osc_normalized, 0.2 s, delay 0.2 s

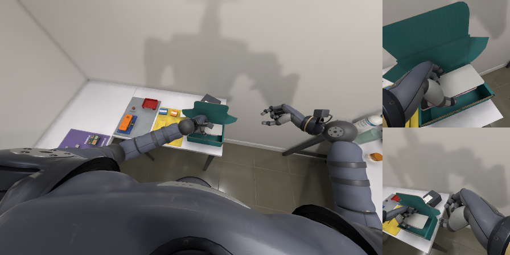R 472 -239 289, -2 71 -71, 100 3 0, 18, tips 15 24 124, 16 70 125, 6 44 75, -10 40 66, -22 39 60. L 467 1 102, 1 -40 -92, -100 -2 0, 46, tips 15 -5 124, 14 -87 125, 6 -45 63, -10 -43 56, -22 -42 51. Base. Head 12 62. Camera 113 14 767, 45 10 -89, 21 -98 0

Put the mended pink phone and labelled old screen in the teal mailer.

[0.000, 0.000, 0.000, 0.000, 0.000, 0.000, 0.64, 0.000, 0.000, 0.000, 0.000, 0.000, 0.000, 0.000, 0.000, 0.000, 0.000, 0.000, 0.000, 0.000, 0.000, 0.000, -0.002, -0.001, -0.157, 0.000, 0.000, 0.000, 0.37, 0.005, -0.012, 0.000, 0.005, 0.006, -0.001, 0.000, 0.000, 0.000, 0.000, 0.000, 0.000, 0.000, 0.000, 0.000, 0.000, 0.000, 0.000, 0.000, 0.000]
